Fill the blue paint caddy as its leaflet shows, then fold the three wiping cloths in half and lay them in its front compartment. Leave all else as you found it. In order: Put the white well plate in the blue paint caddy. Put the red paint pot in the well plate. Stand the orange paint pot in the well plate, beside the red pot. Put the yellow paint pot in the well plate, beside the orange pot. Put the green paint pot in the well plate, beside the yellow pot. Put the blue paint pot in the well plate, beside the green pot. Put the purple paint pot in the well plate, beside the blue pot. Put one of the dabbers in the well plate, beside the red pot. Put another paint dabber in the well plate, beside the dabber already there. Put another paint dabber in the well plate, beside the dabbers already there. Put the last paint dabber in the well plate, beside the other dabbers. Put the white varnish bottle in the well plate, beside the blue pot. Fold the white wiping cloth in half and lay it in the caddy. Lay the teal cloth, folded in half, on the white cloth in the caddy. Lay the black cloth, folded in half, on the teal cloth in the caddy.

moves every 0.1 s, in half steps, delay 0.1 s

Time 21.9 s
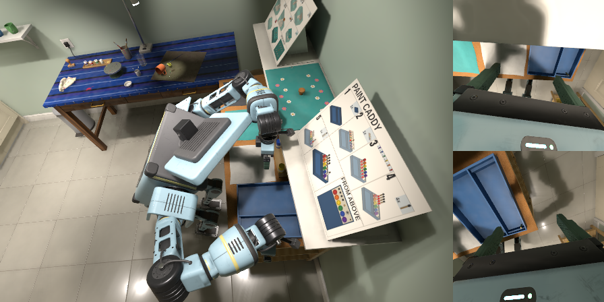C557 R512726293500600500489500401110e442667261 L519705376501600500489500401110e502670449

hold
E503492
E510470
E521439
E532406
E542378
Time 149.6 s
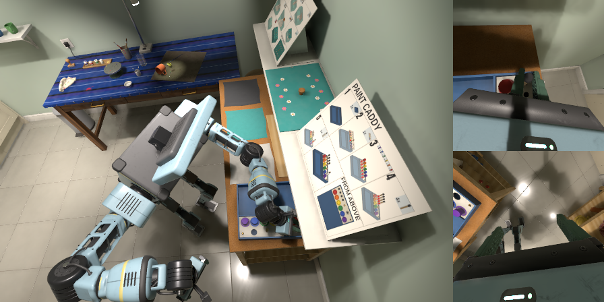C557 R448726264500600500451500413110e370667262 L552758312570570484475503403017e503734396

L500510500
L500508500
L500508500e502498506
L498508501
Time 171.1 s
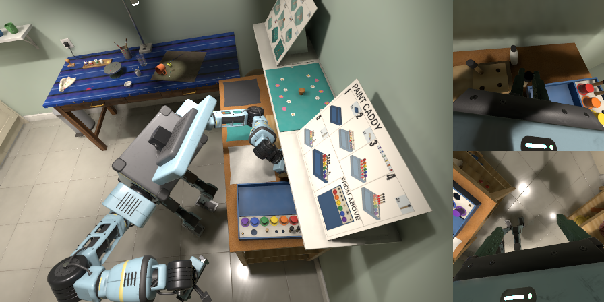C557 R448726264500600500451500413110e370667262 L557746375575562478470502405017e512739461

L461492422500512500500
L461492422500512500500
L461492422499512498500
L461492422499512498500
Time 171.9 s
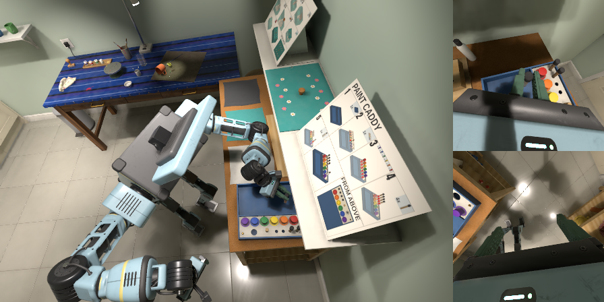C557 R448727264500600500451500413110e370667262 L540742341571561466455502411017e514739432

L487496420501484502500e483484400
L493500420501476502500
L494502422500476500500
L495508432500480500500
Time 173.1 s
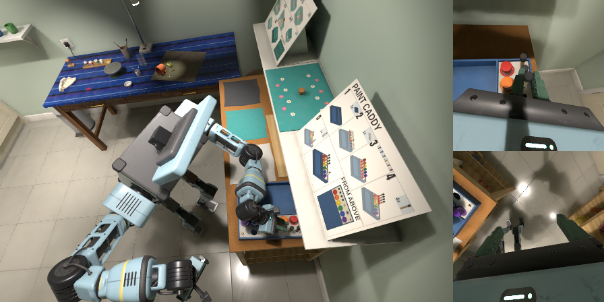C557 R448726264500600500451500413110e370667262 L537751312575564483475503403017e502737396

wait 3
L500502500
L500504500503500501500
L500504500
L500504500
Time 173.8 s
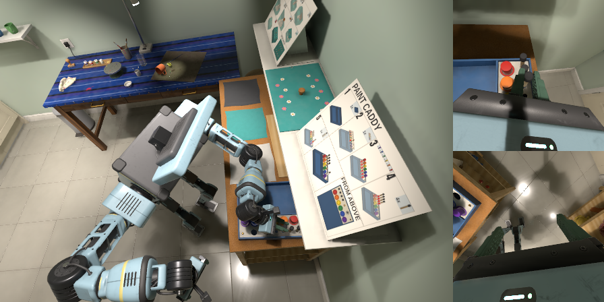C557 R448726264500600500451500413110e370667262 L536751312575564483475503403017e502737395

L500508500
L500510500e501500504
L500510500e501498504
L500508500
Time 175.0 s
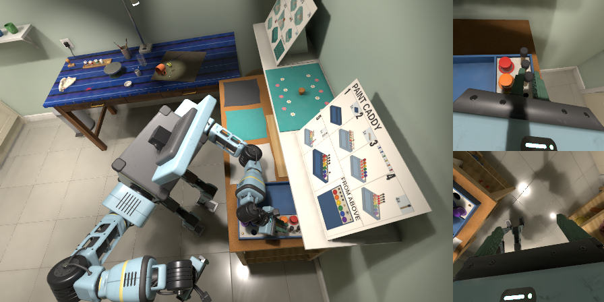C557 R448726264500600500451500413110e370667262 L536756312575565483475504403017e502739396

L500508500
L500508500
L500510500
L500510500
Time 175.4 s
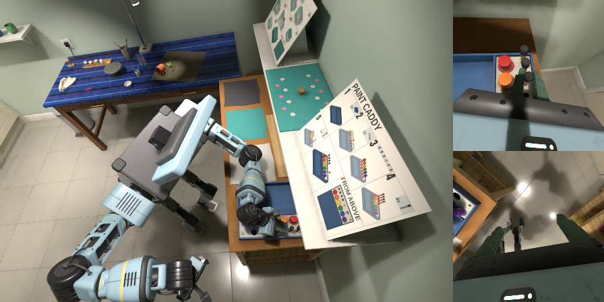C557 R448726264500600500451500413110e370667262 L536758312575564483475504403017e502740396

L500508500
hold
L500500500
hold
hold
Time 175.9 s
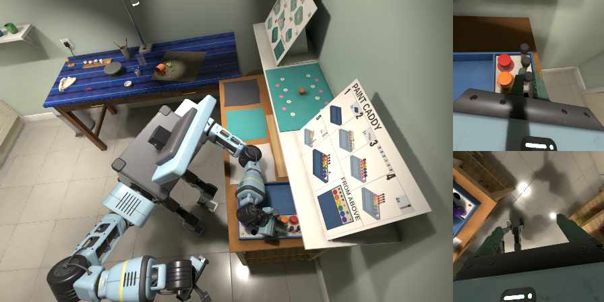C557 R448726264500600500451500413110e370667262 L536759312575564483475503403017e501741396

hold
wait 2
L500500500500500500512
hold
hold
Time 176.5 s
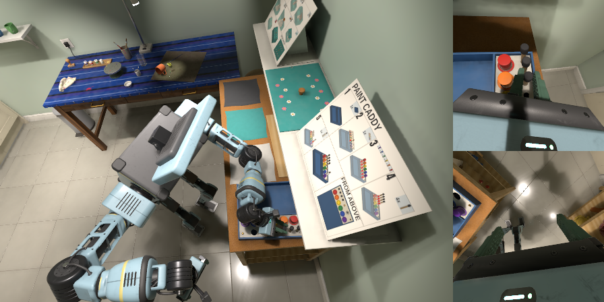C557 R448726264500600500451500413110e370667262 L537759312575564483475503403026e501741396

hold
hold
hold
hold
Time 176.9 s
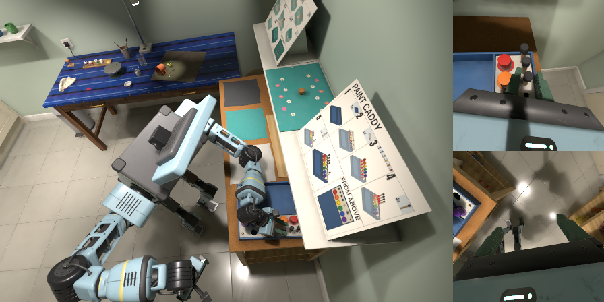C557 R448726264500600500451500413110e370667262 L536759312575564483475503403029e501741396

hold
L492492501
L484484503
L478474511
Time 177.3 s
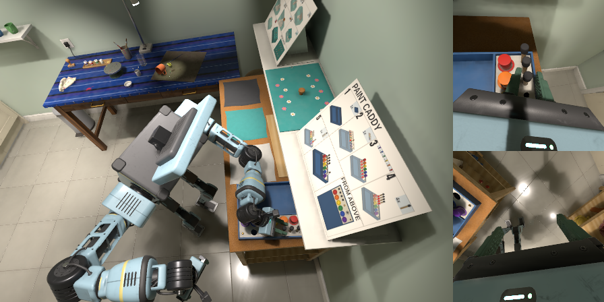C557 R448726264500600500451500413110e370667262 L536759312575564483475504403029e501741396

L478472522
L492480542500502500500
L512492563500504500500
L526498582499504503500
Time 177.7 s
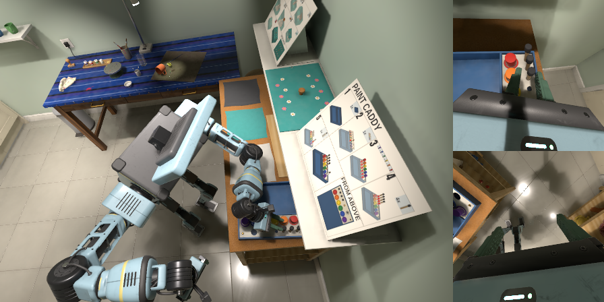C557 R447726264500600500451500413110e370667262 L532753317575564482474503403029e503741400

L531500591499504503503e534510592
L532502595501506502500e532506601
L532500595500506500500e524506602
L532500595500506500500e516508602
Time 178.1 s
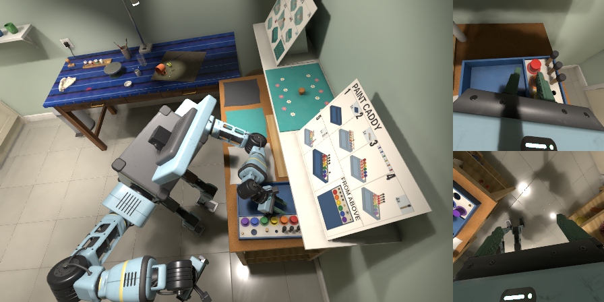C557 R448726264500600500451500413110e370667262 L538753336573565479471502404032e511743419

L532500595501506502500e509502600
L535500596e504500604
L536500593e497496602
L538502593500496500500e492494593
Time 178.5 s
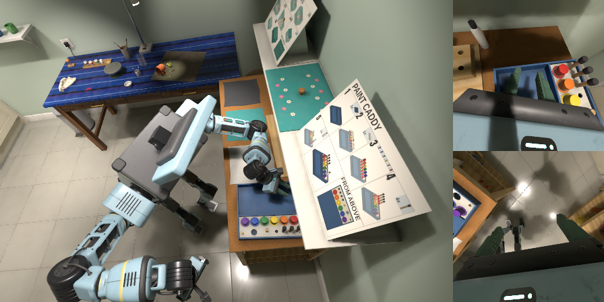C557 R448726264500600500451500413110e370667262 L545753356572565476467502406032e513744441

L540502594500490500500e489492585
L543502595500486500500e486490580
L543500595500484500500e483486577
L543500595499484498500e479484574
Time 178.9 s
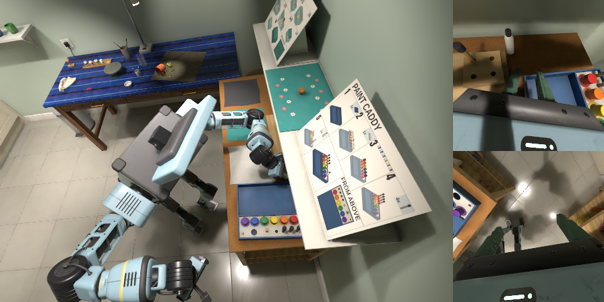C557 R448727264500600500451500413110e370667262 L554753377573565480472502404032e510743461

L542500594499486498500e477484572
L539500584500488500500e478482562
L534500575500488500500
L528500562500490500500
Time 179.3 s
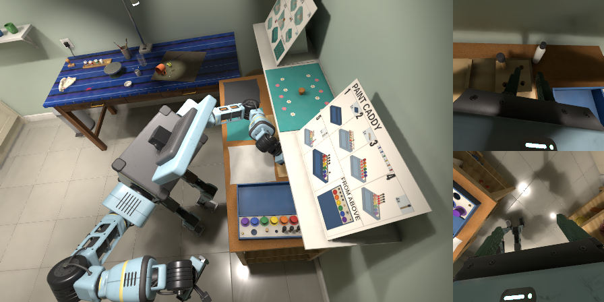C557 R448726264500600500451500413110e370667262 L563753396575565488482502402032e506739476

L522502550500492500500
L518500536
L513500527499496498500
L507500515
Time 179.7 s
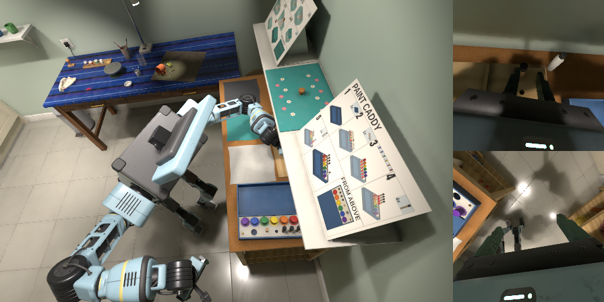C557 R448726264500600500451500413110e370667262 L568753407576565492488502401032e502736483

hold
hold
L504504501
L509508501
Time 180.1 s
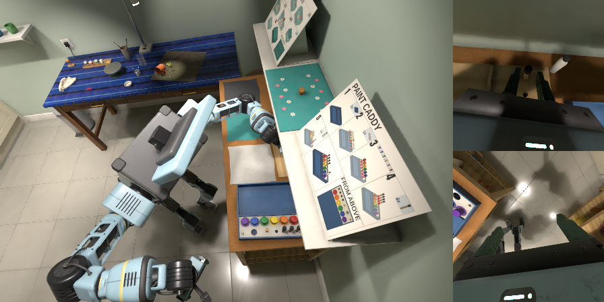C557 R448726264500600500451500413110e370666262 L569753409577564493489501401032e502736484

L515512500503500501500
L519514500503500501497
L521514500
L519514500
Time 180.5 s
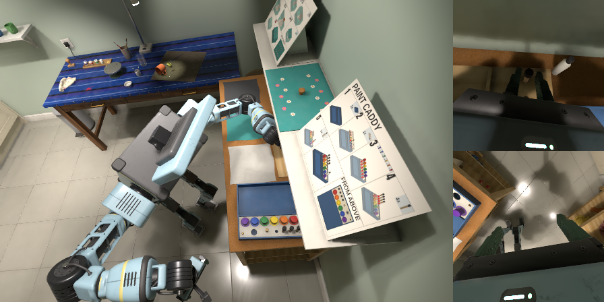C557 R448726264500600500451500413110e370666262 L572756409576565493489503401029e502737483

L515512501
L511510503
hold
L502502499
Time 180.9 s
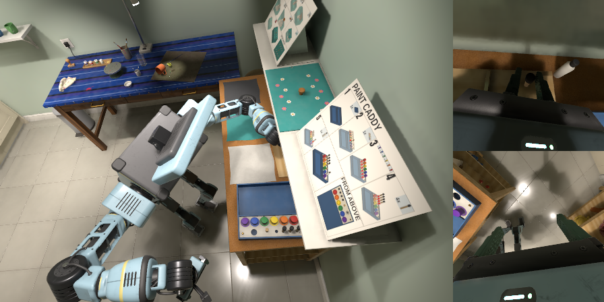C557 R448726264500600500451500413110e370666262 L575759410576564493489502401029e502738482

L500500500500500500495
hold
L500500500500500500495
hold
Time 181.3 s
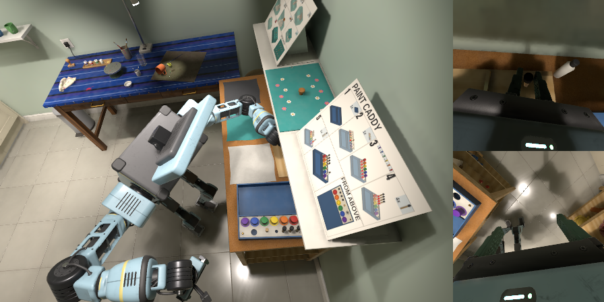C557 R448726264500600500451500413110e370666262 L575759410576564493489503401019e502738482

L500500500500500500495
hold
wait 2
L500500500500500500495
hold
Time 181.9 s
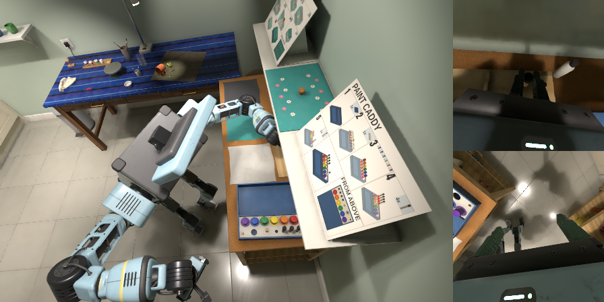C557 R448726264500600500451500413110e370666262 L575759409576564493489502401017e502738482

L499498498
L499496496
L499492498
L499488498
L502482499
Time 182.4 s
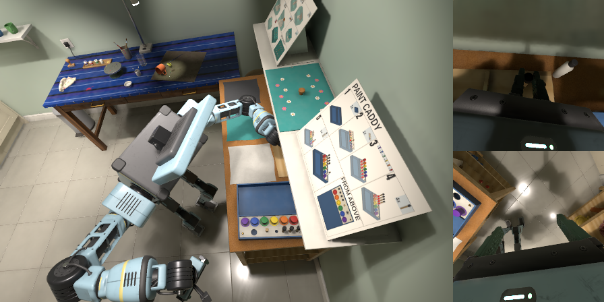C557 R448726264500600500451500413110e370666262 L575758409576565493489502401017e502738482

L500478500
L500474500
L500474500
L500478500e506486498
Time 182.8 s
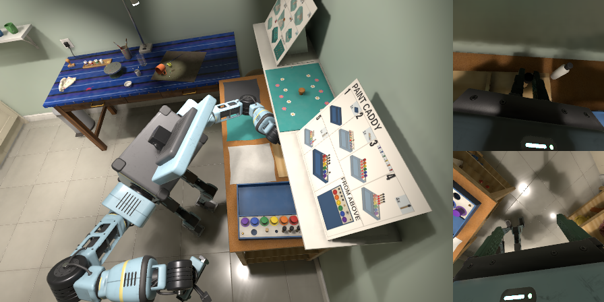C557 R448726264500600500451500413110e370666262 L575753409576564493489502401017e503737481

L499482498
L493490492500502500500
L487494485500504500500
L479496475500506500500
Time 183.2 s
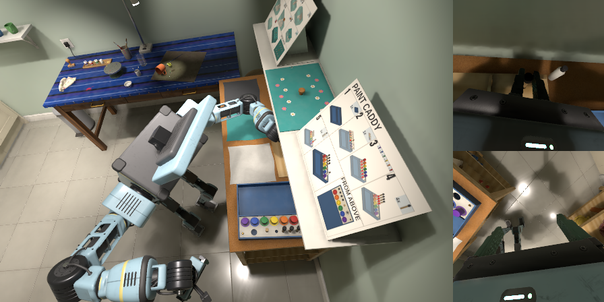C557 R448726264500600500451500413110e370667262 L575749408576564493489502401017e504735481

L473496467499508498500
L465496457499512498500
L459494450500514500500
L451492440500516500500
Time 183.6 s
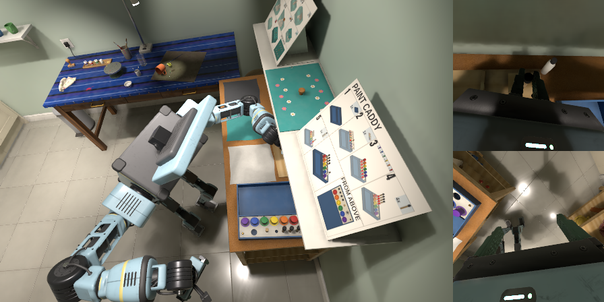C557 R448726264500600500451500413110e370667262 L570749403576564489484502401017e505736479

L445492432500516500500
L447492427500514500500e519506454
L452492423500512500500e522504443
L456492422500510500500e521508435
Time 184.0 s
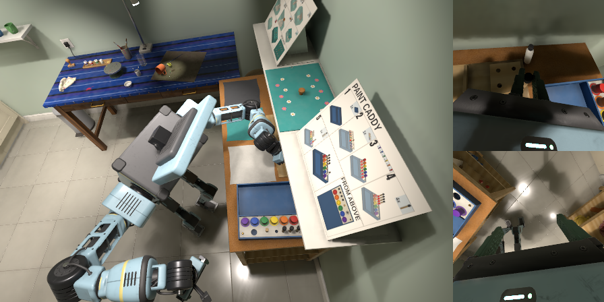C557 R448726264500600500451500413110e370667262 L558747387574564479472502404017e508738471

L456492420499510498500e519510429
L458492421499510498500e517508427
L458492421500510500500e514504426
L458492421500510500500e510502425
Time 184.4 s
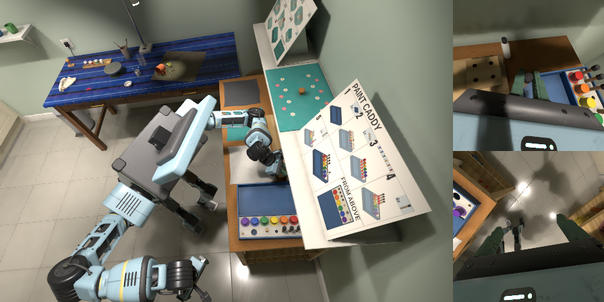C557 R448727264500600500451500413110e370667262 L550745372573563475465502406017e512740456

L457492419500510500500e507500422
L457492419500508500500e505498423
L456492422499508498500
L456492422499510498500
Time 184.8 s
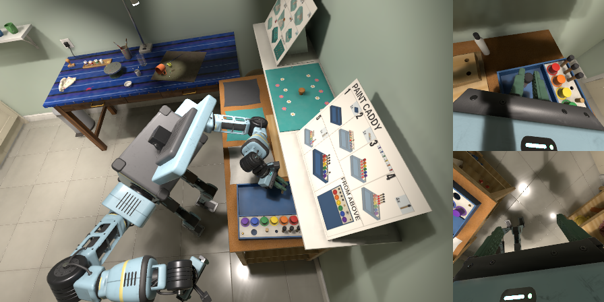C557 R448726264500600500451500413110e370667262 L539743353571563469458503409017e514740439

L460492420500508500500
L470494419498498501500
L482498416500488500500e482484405
L490498415500482500500e477476400
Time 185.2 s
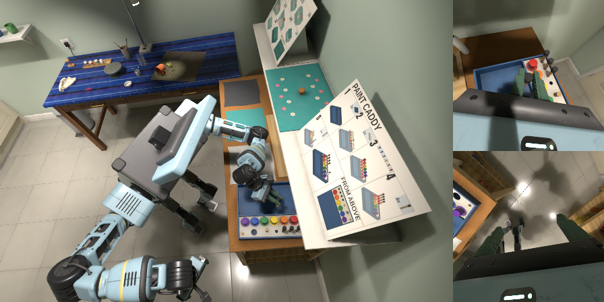C557 R448726264500600500451500413110e370667262 L531742336570563467455502411017e512739422

L492500416500480500500
L493508427500482500500
L494514441500486500500
L496526461501492502500
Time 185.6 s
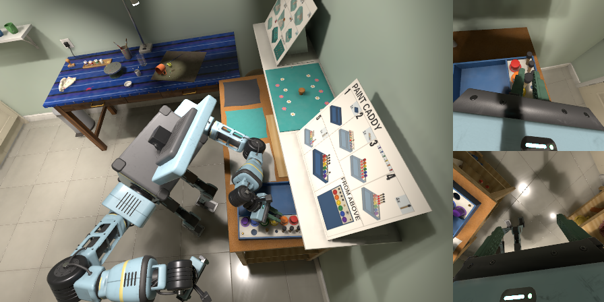C557 R448726264500600500451500413110e370667262 L529743318574563477468503405017e506735401

L497536478
L499534490
L499524492
L499514496501500502500
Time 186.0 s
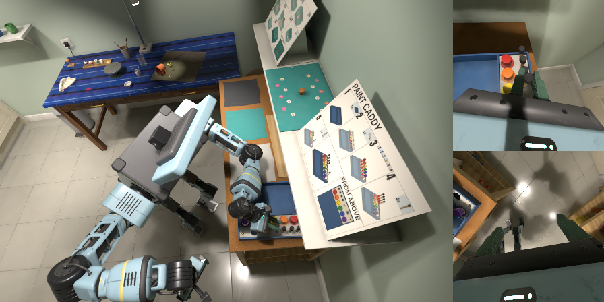C557 R448726264500600500451500413110e370667262 L529749312574564480472503404017e502737396

hold
hold
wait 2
L502500499
L502502499
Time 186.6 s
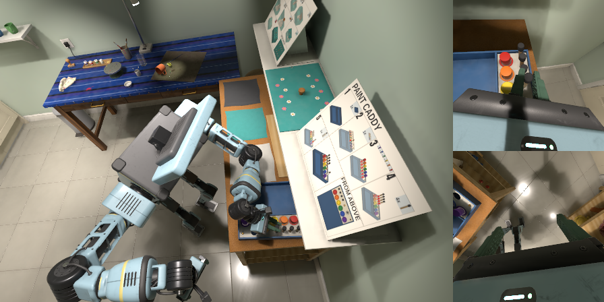C557 R448726264500600500451500413110e370667262 L528751312574565480471503404017e502738395

L502502499
L500504500
L500508500
L500510500
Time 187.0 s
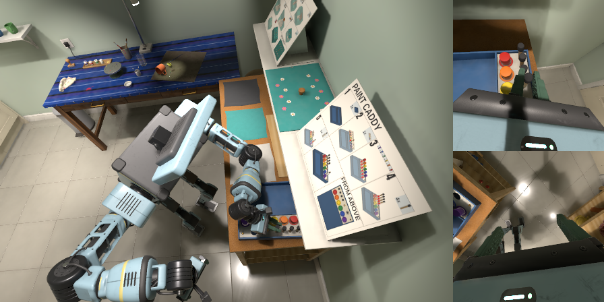C557 R448726264500600500451500413110e370667262 L529751312574565480472503404017e502738395

L500510500
L500508500e503498501
L500510500
L500508500
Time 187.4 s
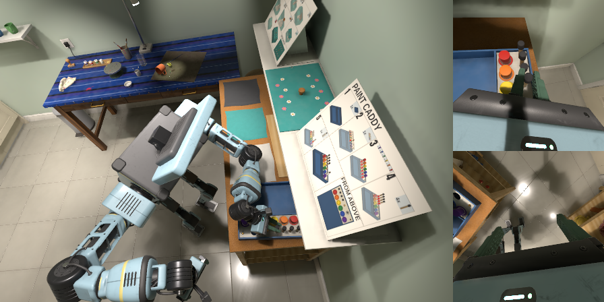C557 R448726264500600500451500413110e370667262 L529753312574565480472503404017e502739396

L500510500
L500510500
L500510500
L500508500
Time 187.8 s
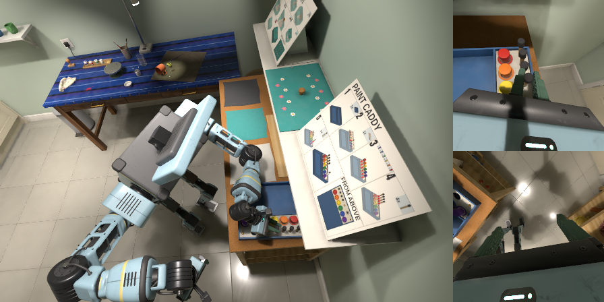C557 R448726264500600500451500413110e370667262 L529755312574565480471503404017e502740396

L500508500
L500510500
L500510500
L500510500
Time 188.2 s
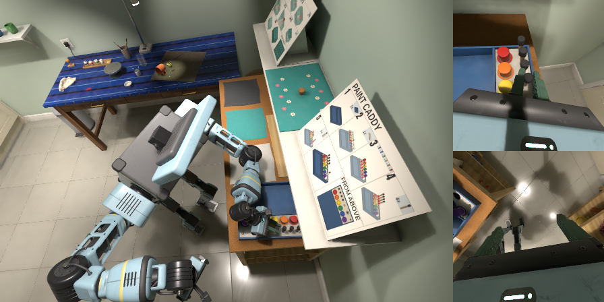C557 R448726264500600500451500413110e370667262 L529757312574565480472503404017e502741396

L500510500
L500510500
L500508500
L500508500
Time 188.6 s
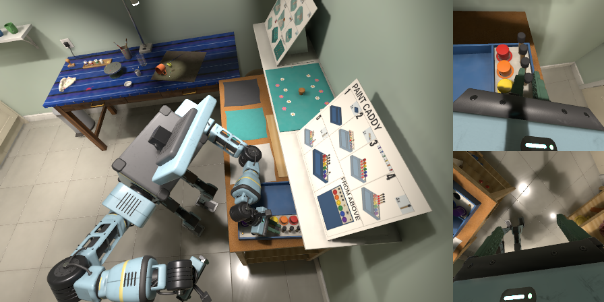C557 R448726264500600500451500413110e370667262 L529759312574565480471503404017e501742397

L500500500
hold
hold
hold
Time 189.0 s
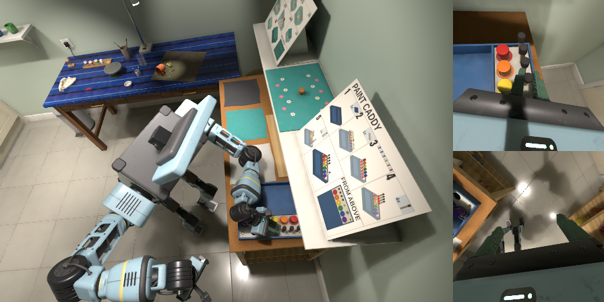C557 R448726264500600500451500413110e370667262 L529759312574565480471503404017e501742397

hold
hold
L500500500500500500512
hold
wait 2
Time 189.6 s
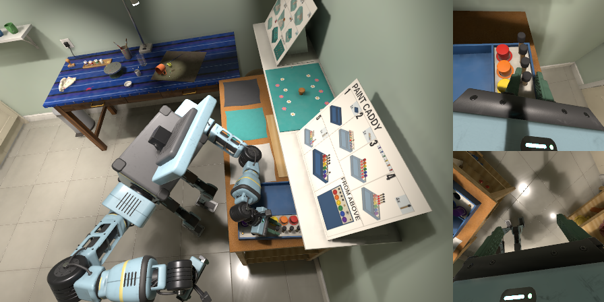C557 R448726264500600500451500413110e370667262 L529759312574565480471503404029e501742397

hold
hold
hold
L492492502
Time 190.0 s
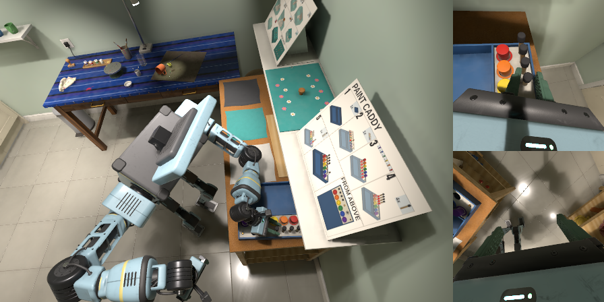C557 R448726264500600500451500413110e370667262 L529759312574565480471503404029e501742397

L485484505
L478474511
L480472523
L497478543
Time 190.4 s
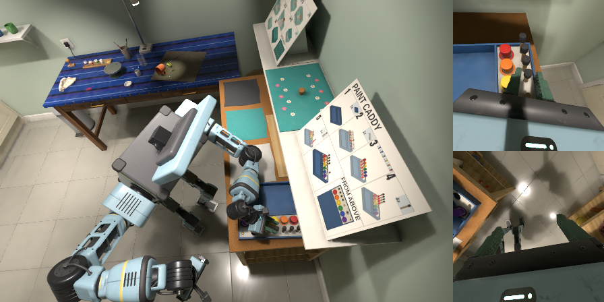C557 R448726264500600500451500413110e370667262 L525755314574565480471503404029e502741397

L518490563500502500500
L534500581500504500500e537510583
L539502590500504500503e537508595
L540500594500504500500e530508602
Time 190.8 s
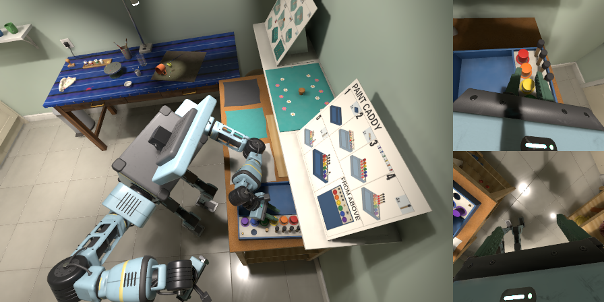C557 R448727264500600501451500413110e370667262 L530753328574564478469503405029e507743408

L540500592498504501500e522508602
L544500593500504500500
L547500590501504502500
L562500581
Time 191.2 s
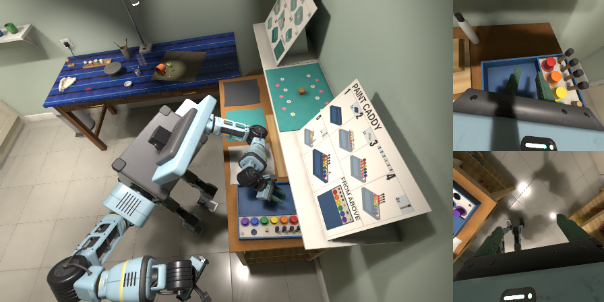C557 R448726264500600500451500413110e370667262 L537753346573564476467502406032e512744430

L572500569500498500500e502490579
L581500564500494500500e500484567
L583500564500494500500e499486561
L583502564500496500500e495488558
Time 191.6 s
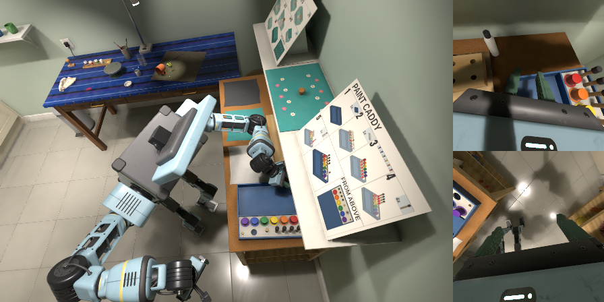C557 R448726264500600500451500413110e370667262 L555753364573564477468502405032e513743448

L581500562500496500500
L573498557500496500500
L564500549500496500500
L553500542
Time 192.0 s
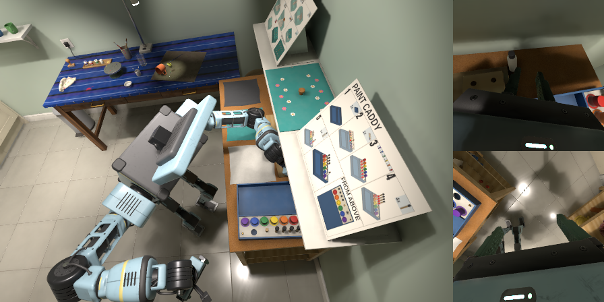C557 R448726264500600500451500413110e370667262 L571753376573565479471502404032e512740459

L544500534
L533498525499498498500
L523498518
L511500509
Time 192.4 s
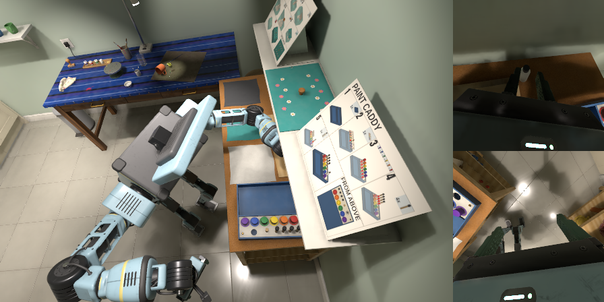C557 R448726264500600500451500413110e370667262 L580753383574564480472502404032e511739462

hold
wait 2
L502502499
L506506498
L510510497
